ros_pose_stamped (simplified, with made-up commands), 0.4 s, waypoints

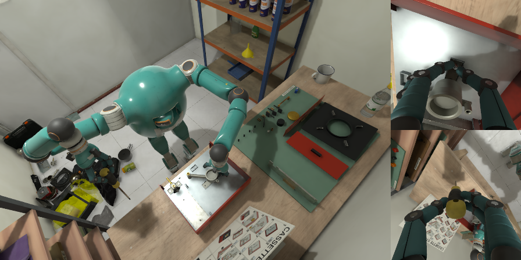R 365 -363 298, 34 -1 -94, -74 61 -28, 22, tips 0 -21 144, 12 17 146, -12 20 146. L 543 22 40, -7 1 -100, 95 32 -6, 34, tips 0 9 146, 12 -11 147, -12 -74 147. Base. Camera 836 -185 972, -50 24 -83, 60 79 -13
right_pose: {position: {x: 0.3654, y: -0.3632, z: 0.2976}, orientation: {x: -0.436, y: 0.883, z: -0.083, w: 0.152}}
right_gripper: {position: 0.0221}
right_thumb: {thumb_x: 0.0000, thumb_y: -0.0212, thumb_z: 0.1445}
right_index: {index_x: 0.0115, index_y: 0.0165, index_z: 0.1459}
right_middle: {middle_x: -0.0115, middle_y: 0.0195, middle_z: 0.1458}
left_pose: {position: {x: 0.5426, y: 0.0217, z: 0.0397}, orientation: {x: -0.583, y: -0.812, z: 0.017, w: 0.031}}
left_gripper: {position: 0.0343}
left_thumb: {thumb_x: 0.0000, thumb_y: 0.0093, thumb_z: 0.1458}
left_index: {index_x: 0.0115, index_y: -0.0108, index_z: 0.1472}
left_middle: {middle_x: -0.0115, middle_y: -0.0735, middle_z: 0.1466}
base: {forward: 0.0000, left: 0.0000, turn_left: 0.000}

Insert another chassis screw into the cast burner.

right_pose: {position: {x: 0.3654, y: -0.3631, z: 0.2979}, orientation: {x: -0.436, y: 0.883, z: -0.083, w: 0.153}}
right_gripper: {position: 0.0077}
right_thumb: {thumb_x: 0.0000, thumb_y: 0.0141, thumb_z: 0.1254}
right_index: {index_x: 0.0115, index_y: -0.0146, index_z: 0.1289}
right_middle: {middle_x: -0.0115, middle_y: -0.0131, middle_z: 0.1281}
left_pose: {position: {x: 0.5426, y: 0.0216, z: 0.0371}, orientation: {x: -0.583, y: -0.812, z: 0.017, w: 0.031}}
left_gripper: {position: 0.0321}
left_thumb: {thumb_x: 0.0000, thumb_y: 0.0087, thumb_z: 0.1454}
left_index: {index_x: 0.0115, index_y: -0.0088, index_z: 0.1466}
left_middle: {middle_x: -0.0115, middle_y: -0.0739, middle_z: 0.1464}
